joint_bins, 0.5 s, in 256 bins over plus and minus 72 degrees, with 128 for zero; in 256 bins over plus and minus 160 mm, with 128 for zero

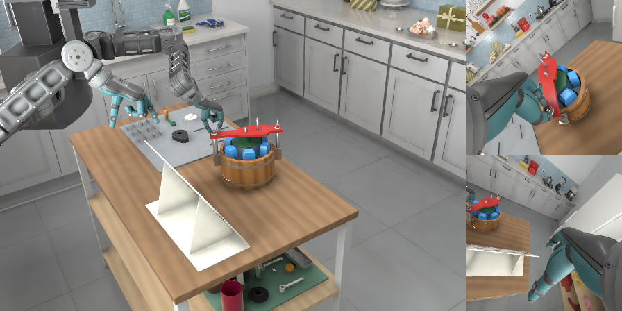R joints 96 96 -61 124 -83 85 -160, 399 -401 493, 0 0 -100, 98 18 0, 72, tips 15 -12 123, 16 105 124, 7 44 75, -10 40 66. L joints 89 26 -99 106 51 -93 109, 535 64 229, 0 0 -100, -89 -45 0, 9, tips 15 -30 125, 15 -64 125, 6 -44 74, -10 -40 66. Torso joints 478. Base. Camera 783 -1484 1035, -10 85 -51, 99 8 -6

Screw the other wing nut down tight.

128 128 128 128 128 128 128 190 128 128 128 128 128 128 128 128 128 128 128 128 131 149 124 138 129 179 62 22 128 128 127 128 128 128 128 128 128 128 128 128 129 128 128 128
